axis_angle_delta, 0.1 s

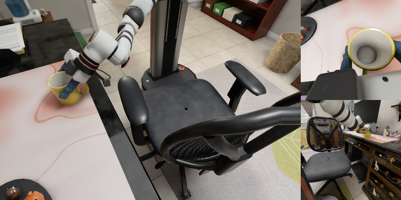R 369 -731 829, 3 -78 -63, -100 -3 0, 78. Camera 803 -658 1227, -54 32 -78, 49 87 1

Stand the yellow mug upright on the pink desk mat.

position: -0.1 0.0 0.0; rotation: 0.36 0.93 0.05 0.2; gripper: 6.0
